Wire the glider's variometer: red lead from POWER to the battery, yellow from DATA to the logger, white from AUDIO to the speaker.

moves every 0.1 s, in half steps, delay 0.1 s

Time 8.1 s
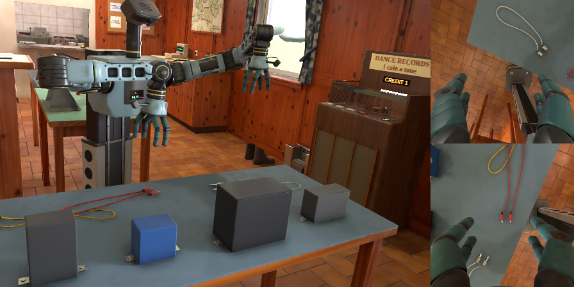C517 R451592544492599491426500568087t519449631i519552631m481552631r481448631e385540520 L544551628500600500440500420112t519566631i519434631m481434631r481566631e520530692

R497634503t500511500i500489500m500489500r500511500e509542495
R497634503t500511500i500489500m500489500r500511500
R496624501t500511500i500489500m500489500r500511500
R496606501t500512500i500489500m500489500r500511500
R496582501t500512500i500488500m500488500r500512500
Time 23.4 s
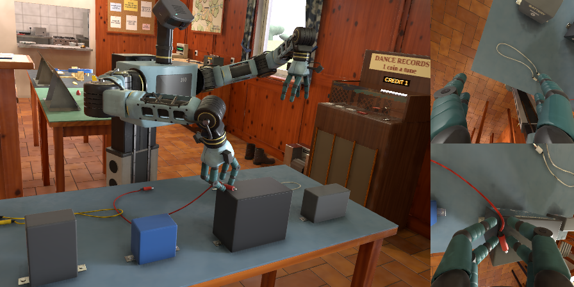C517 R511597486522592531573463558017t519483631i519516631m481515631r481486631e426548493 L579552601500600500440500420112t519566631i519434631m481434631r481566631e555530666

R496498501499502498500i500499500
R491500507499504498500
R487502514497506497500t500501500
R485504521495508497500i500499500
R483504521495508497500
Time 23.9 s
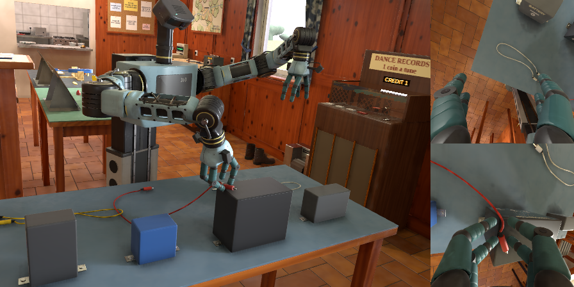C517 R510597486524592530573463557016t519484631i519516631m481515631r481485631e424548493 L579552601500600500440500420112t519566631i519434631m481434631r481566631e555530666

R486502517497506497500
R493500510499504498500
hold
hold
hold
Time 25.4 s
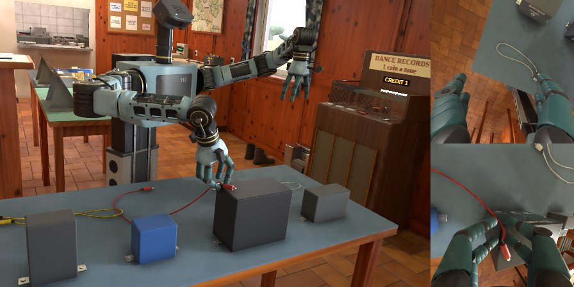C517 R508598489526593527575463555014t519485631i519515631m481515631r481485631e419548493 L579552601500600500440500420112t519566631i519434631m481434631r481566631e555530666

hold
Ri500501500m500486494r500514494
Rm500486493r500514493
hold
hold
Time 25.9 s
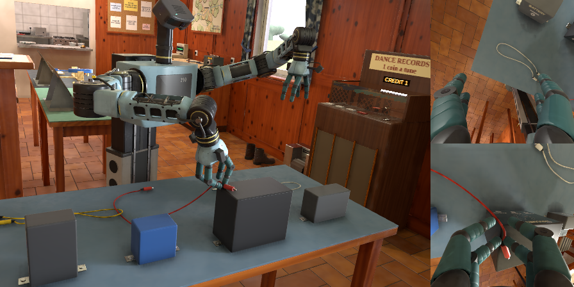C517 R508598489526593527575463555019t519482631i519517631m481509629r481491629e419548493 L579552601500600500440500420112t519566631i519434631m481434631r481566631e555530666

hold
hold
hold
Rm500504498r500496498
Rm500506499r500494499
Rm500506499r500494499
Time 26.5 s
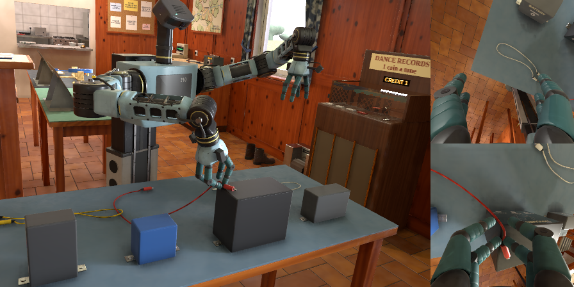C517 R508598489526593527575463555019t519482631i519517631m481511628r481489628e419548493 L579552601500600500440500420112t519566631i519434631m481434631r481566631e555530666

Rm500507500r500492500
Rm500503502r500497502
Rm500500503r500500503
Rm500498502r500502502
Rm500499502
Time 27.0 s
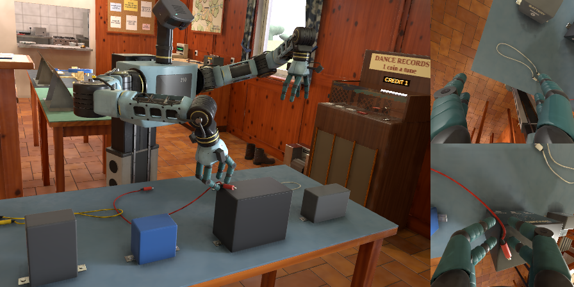C517 R508598489526593527575463555019t519482631i519517631m481516630r481483630e419548493 L579552601500600500440500420112t519566631i519434631m481434631r481566631e555530666

Rr500501501
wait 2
Rm500492500r500507500
Rm500485494r500515494
Rm500485494r500515494
Rm500486493r500514493
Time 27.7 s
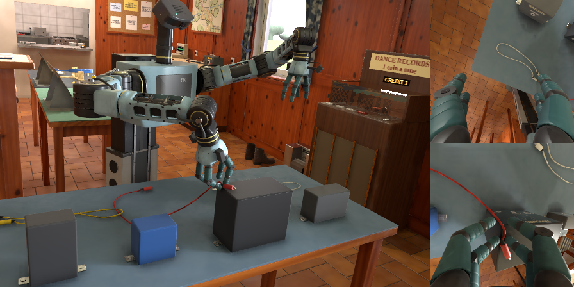C517 R508598489526593527575463555019t519482631i519517631m481510631r481490630e419548493 L579552601500600500440500420112t519566631i519434631m481434631r481566631e555530666

Rm500486493r500514493
hold
hold
hold
hold
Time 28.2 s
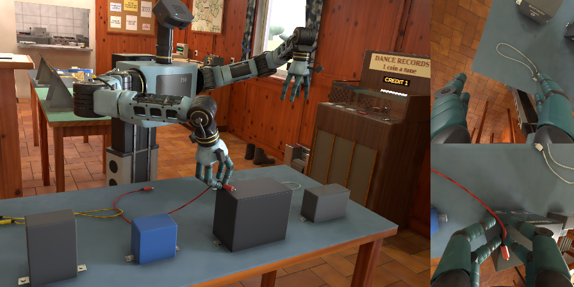C517 R508598489526593527575463555019t519482631i519517631m481509630r481491630e419548493 L579552601500600500440500420112t519566631i519434631m481434631r481566631e555530666

R491486513498502501500
R485476527497504503500
R472474554495506506500
R462480578492510509500e463486502
R460494601489514513500e470484503
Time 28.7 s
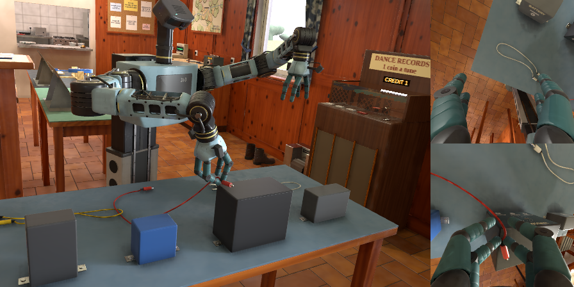C517 R506596492526593526576464554019t519482631i519517631m481509629r481491630e417547493 L579552601500600500440500420112t519566631i519434631m481434631r481566631e555530666

R469508617488518516500e488486501
R502532616489518518500e533490499
R537550606489518518500
R572564590489518518500
R589570576489520520500
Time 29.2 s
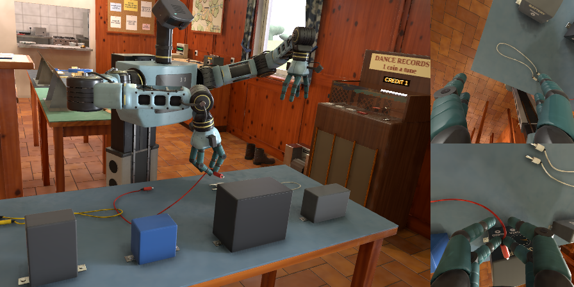C517 R503598512519597515585476548019t519482631i519517631m481509629r481491630e417545493 L579551601500600500440500420112t519566631i519434631m481434631r481566631e555530666

R597572570489520518500
R598576565489520518500
R598580557489520518500e647524553
R593586548490520517500e639530564
R577586528492516515500e614534563
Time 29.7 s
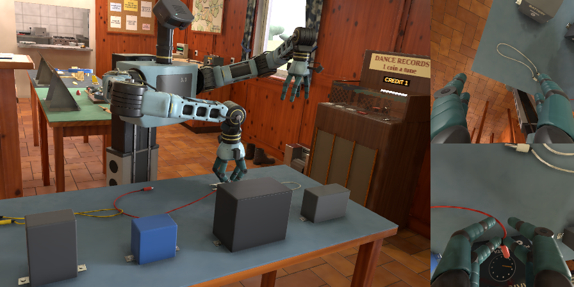C517 R521613525506600506593492537019t519482631i519517631m481509629r481491630e445548499 L579552601500600500440500420112t519566631i519434631m481434631r481566631e555530666

R557582511495514510500
R534568494
R517552487
R507532488
hold
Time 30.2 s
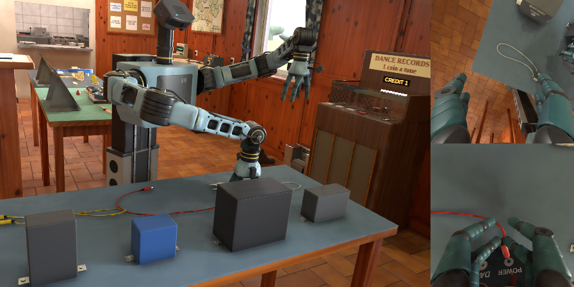C517 R532628528498600503596501529019t519482631i519517631m481509629r481491630e461554508 L579552602500600500440500420112t519566631i519434631m481434631r481566631e555531666

R499506498
hold
hold
hold
hold
hold
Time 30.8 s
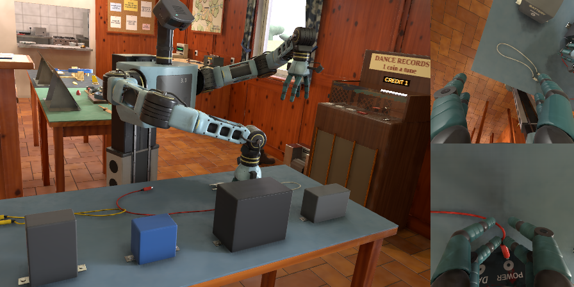C517 R533630527499600503596500529019t519482631i519517631m481508629r481491630e461555508 L579552601500600500440500420112t519566631i519434631m481434631r481566631e555531666

R498498499
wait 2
R500498494498502501500
R504496491496506499500
R506496486
R506498486
R504498486
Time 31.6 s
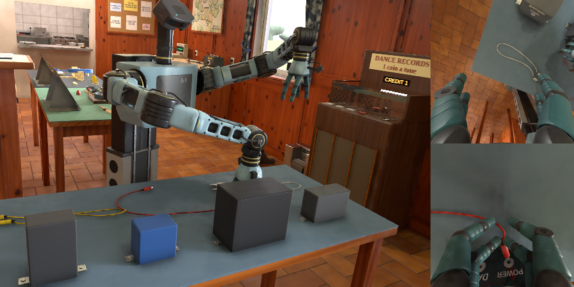C517 R534630526499600501596501527019t519482631i519517631m481508629r481491630e462555509 L579552601500600500440500420112t519566631i519434631m481434631r481566631e555531666

R503500489
R502498491
R502498491
hold
hold
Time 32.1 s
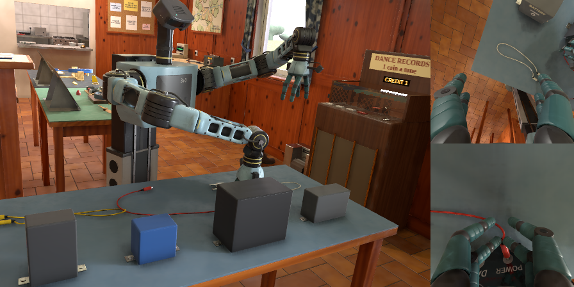C517 R535630524499600501596501526019t519482631i519517631m481508629r481491630e462555509 L579552602500600500440500420112t519566631i519434631m481434631r481566631e555531666

hold
hold
R504500491500502500500
R506498486502504499500
R507498481
R508498479
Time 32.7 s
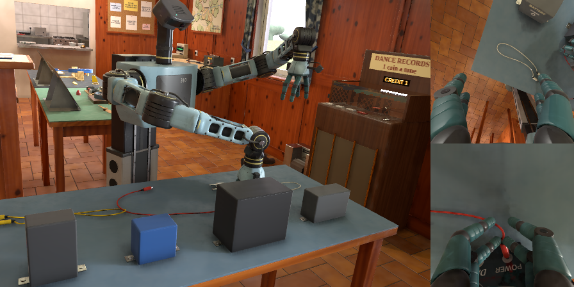C517 R536630523499600502597501525019t519482631i519517631m481508629r481490630e463556510 L579552602500600500440500420112t519566631i519434631m481434631r481566631e555531665

R508498477
R509500474
hold
hold
hold
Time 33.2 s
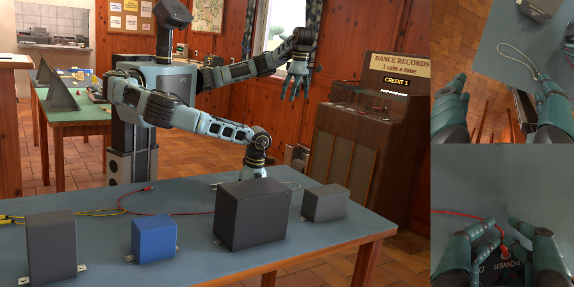C517 R537629522499600502597501525019t519482631i519517631m481507629r481490630e464556510 L579551602500600500440500420112t519566631i519434631m481434631r481566631e555530665

hold
R501502487
R496502493
R493502498
R492502502
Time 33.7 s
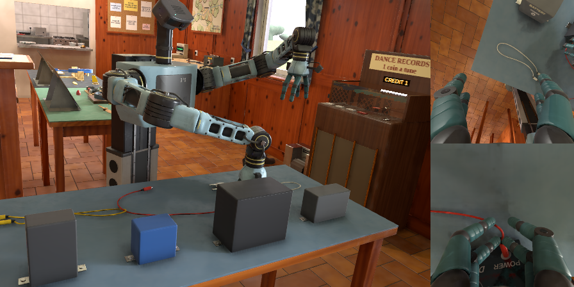C517 R536630522499600502597500525019t519482631i519517631m481507629r481490630e463556510 L579552602500600500440500420112t519566631i519434631m481434631r481566631e555530665

R493502504
R493500504
hold
hold
hold
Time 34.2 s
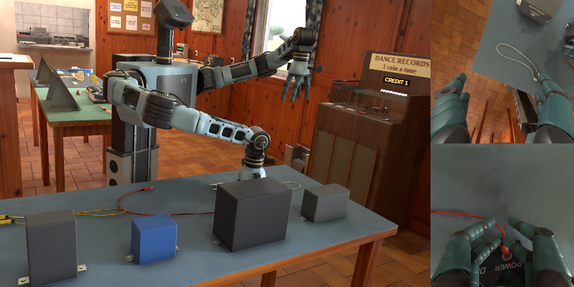C517 R536630523499600502597500525019t519482631i519517631m481508629r481490630e463556509 L579552601500600500440500420112t519566631i519434631m481434631r481566631e555531665

R496498499t500499500i500502500m500509502r500493501
Rm500515503r500488502
Ri500502500m500516502r500486502
Rm500509501r500493501
Rm500501500r500499500
R498496501m500497500r500502500
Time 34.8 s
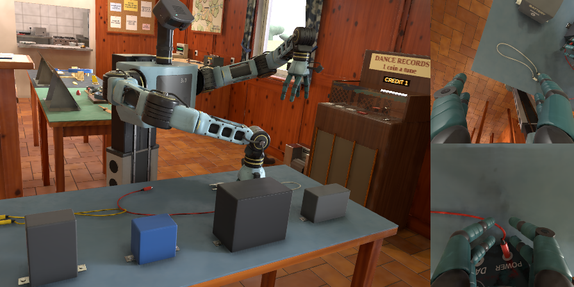C517 R536630523499600502597500525022t519481631i519519631m481522631r481479631e462556509 L579552602500600500440500420112t519566631i519434631m481434631r481566631e555531666

R495480506
R489462512498498501500e494478495
R480446516500484500500e488468489
R470440519500468500500e483466484
R457446517502450501500e469470478
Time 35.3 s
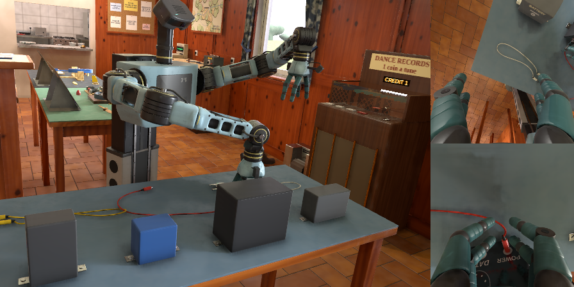C517 R534624524499600501596500528022t519481631i519519631m481519631r481481631e461553508 L579552601500600500440500420112t519566631i519434631m481434631r481566631e555530666

R443454512503436503500e461474474
R433468507505426503500
R426478503506422505500
R423488499506420505500
R420494498504420505500
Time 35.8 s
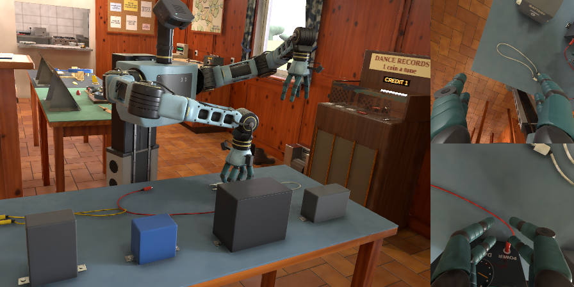C517 R523617526498600502575500567022t519481631i519519631m481519631r481481631e453548503 L579552601500600500440500420112t519566631i519434631m481434631r481566631e555530666

R420498496504420505500
R420500496502420506500e443494477
R420500496502420506500e446492480
R420500496502420506500
R420500496502420506500
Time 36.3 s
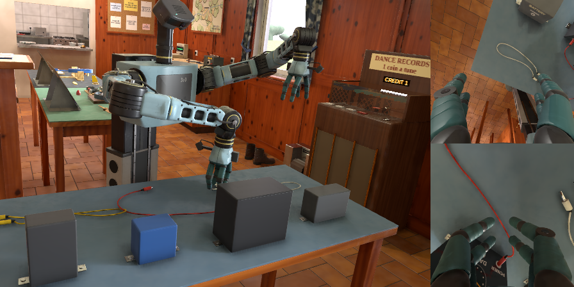C517 R508616525494600501530501595022t519481631i519519631m481519631r481481631e442547497 L579552601500600500440500420112t519566631i519434631m481434631r481566631e555530666

R420500496502420506500
R420500496500420506500
R420500498500420506500
R420498498500422506500
R420498498500422506500e438494493
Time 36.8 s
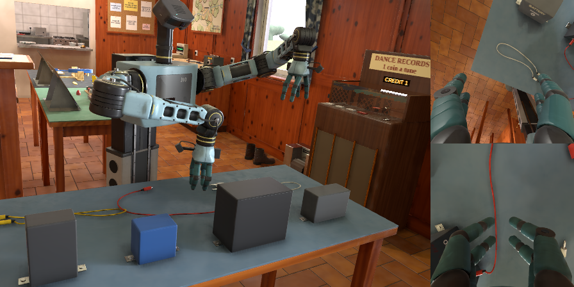C517 R493616524492600497476501597022t519481631i519519631m481519631r481481631e430547494 L579552601500600500440500420112t519566631i519434631m481434631r481566631e555530666

R422500497498424507500
R426500496497430505500
R429500498499448504500
R433500499499470502500
R450500500501486502500
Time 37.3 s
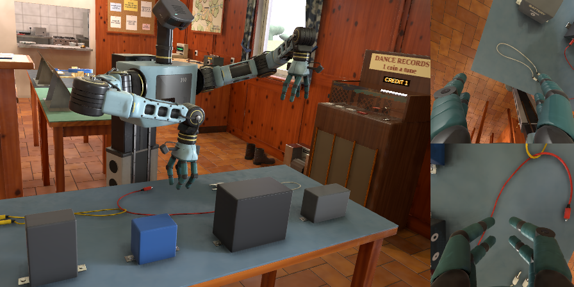C517 R478616523491599492435501576022t519481631i519519631m481519631r481481631e417547493 L579552601500600500440500420112t519566631i519434631m481434631r481566631e555530666

R469500501
hold
hold
hold
hold
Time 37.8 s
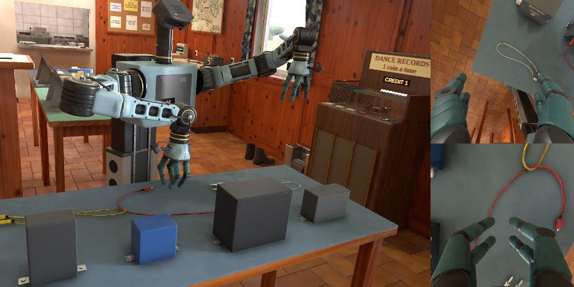C517 R473616523491599492432500574022t519481631i519519631m481519631r481481631e411548493 L579552601500600500440500420112t519566631i519434631m481434631r481566631e555530666

hold
B499500500
B492501500
B478503499
B462504499
R490494509498500499500 B449505499
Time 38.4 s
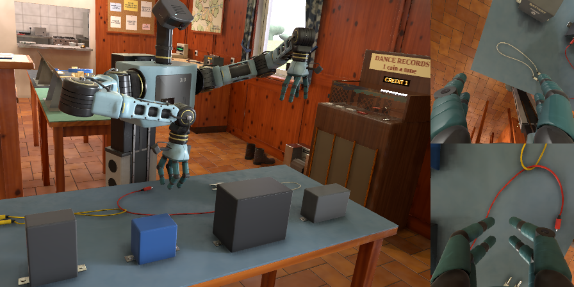C517 R471617524490599492433499574022t519481631i519519631m481519631r481481631e408548496 L578552602499600501440500420112t519566631i519434631m481434631r481566631e552530668

R490494509 B442506499
B440507498
B443507499
B451506499
B463504499
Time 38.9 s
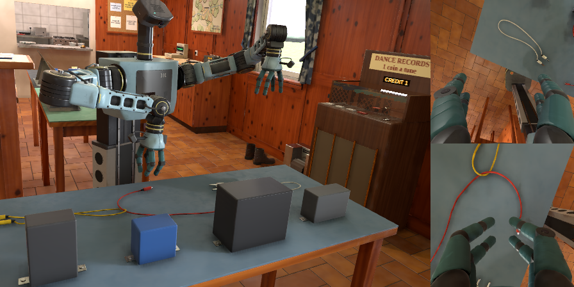C517 R449616545491599491433501574022t519481631i519519631m481519631r481481631e387548516 L555551623500600500439500420112t519566631i519434631m481434631r481566631e532530687

B479502499
hold
hold
hold
hold
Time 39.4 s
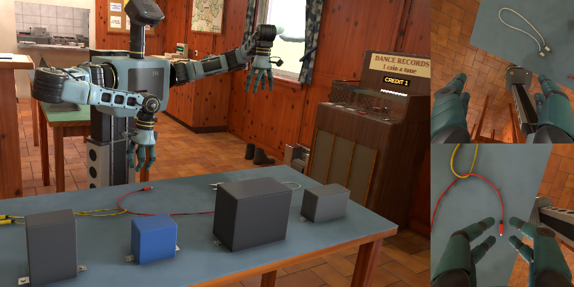C517 R442617551491599491433500574022t519481631i519519631m481519631r481481631e380548523 L549552629500600500439500421112t519566631i519434631m481434631r481566631e525530693

hold
R493496506
hold
hold
hold
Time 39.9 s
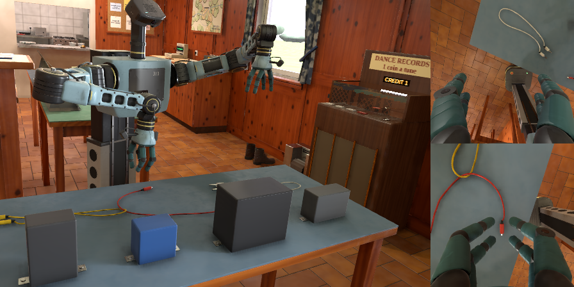C517 R442616552491599491433501574022t519481631i519519631m481519631r481481631e380548523 L548551630500600500439500421112t519566631i519434631m481434631r481566631e525530694

hold
hold
hold
hold
R498514501
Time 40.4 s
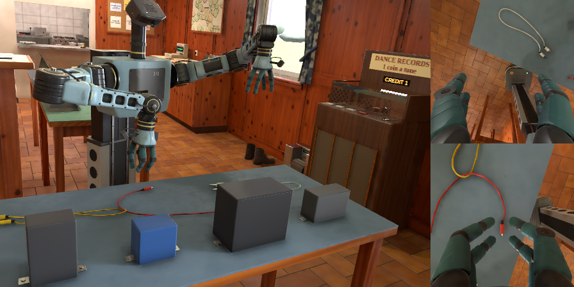C517 R442616552491599491433500574022t519481631i519519631m481519631r481481631e380548523 L548552629500600500439500421112t519566631i519434631m481434631r481566631e525530694

R501528502
R501544502
R501552504500498500500
R501550504
R499540504
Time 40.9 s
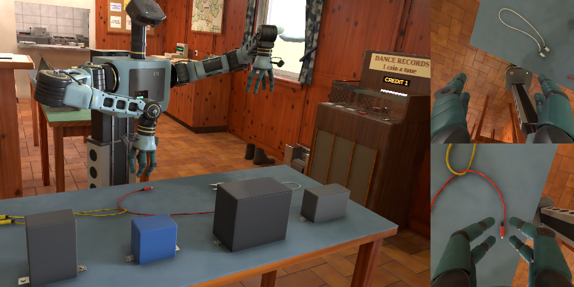C517 R442622552491599491433500574022t519481631i519519631m481519631r481481631e381549522 L548552629500600500439500421112t519566631i519434631m481434631r481566631e525530694

R499524502
hold
hold
hold
hold
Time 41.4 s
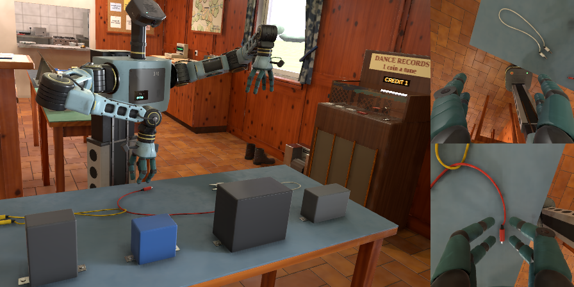C517 R443627552491599491432500574022t519481631i519519631m481519631r481481631e383551522 L548552629500600500439500421112t519566631i519434631m481434631r481566631e525530694

hold
hold
R501500502
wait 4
R499510504
R500520506
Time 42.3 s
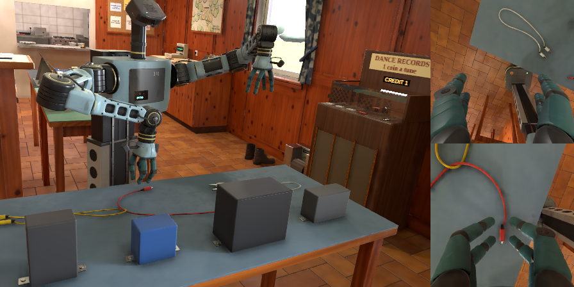C517 R443627552491599491432500574022t519481631i519519631m481519631r481481631e383551522 L548552629500600500439500421112t519566631i519434631m481434631r481566631e525530694

R502534506
R502540506502500499500
R501538504
R499534502
R499524502
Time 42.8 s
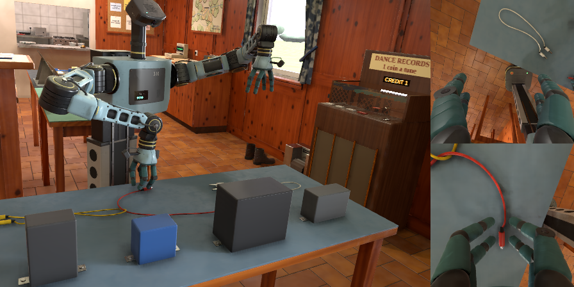C517 R443634553491599492432499574022t519481631i519519631m481519631r481481631e385554522 L549552629500600500439500421112t519566631i519434631m481434631r481566631e525530694

R498518501
hold
hold
hold
Rt500505500i500494500m500494500r500505500
hold
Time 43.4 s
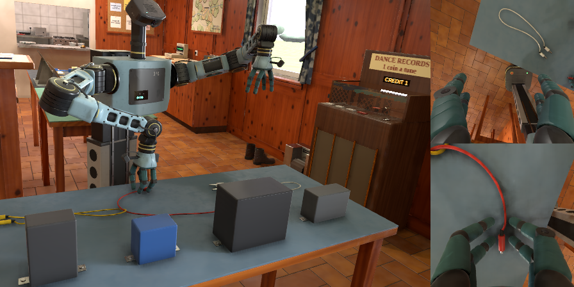C517 R443637553491599492432500574022t519481631i519519631m481519631r481481631e386555522 L548552629500600500439500421112t519566631i519434631m481434631r481566631e525530694

Rt500505500i500494500m500494500r500506500
Rt500505500i500494500m500494500r500506500
Rt500505500i500494500m500494500r500506500
Rt500505500i500494500m500494500r500506500
Rt500505500i500494500m500499500r500501500
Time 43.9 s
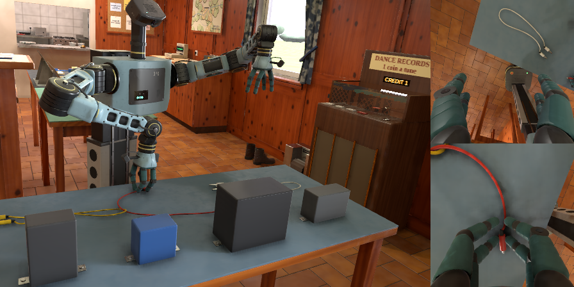C517 R443637553491599492432500574004t519489631i519509631m481512632r481487632e386555522 L548552629500600500439500421112t519566631i519434631m481434631r481566631e525530694

Rt500505500m500499499r500500499
Rt500502499i500497498m500493497r500507497
Rt500504497i500492495m500488495r500512495
Rt500502498i500495497m500492497r500508497
Ri500496498
hold
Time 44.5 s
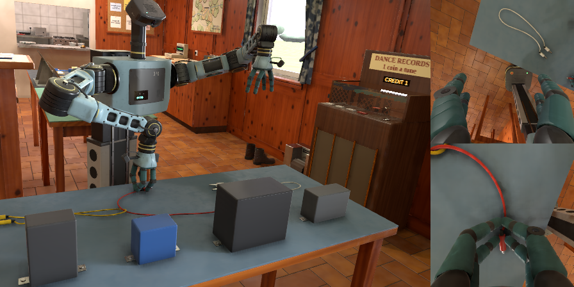C517 R443637553491599492432500574000t519493630i519505630m481511631r481488631e386555522 L548552629500600500439500421112t519566631i519434631m481434631r481566631e525530694

hold
R498496501
R498488501
R498476501
R499466502
R499460502
R499462502
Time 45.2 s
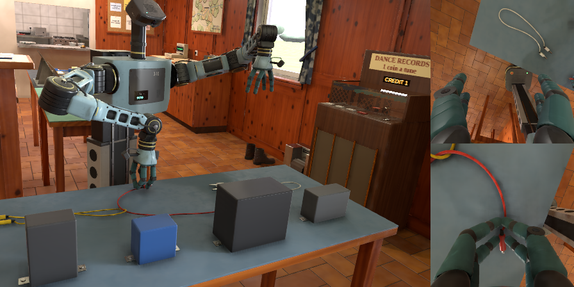C517 R443633553491599492432500574000t519493630i519505630m481511631r481488631e385554522 L548552629500600500439500421112t519566631i519434631m481434631r481566631e525530694

R498472501t500501500i500497499
hold
Rt500501499
Rt500502499
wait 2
R510488493e508488498
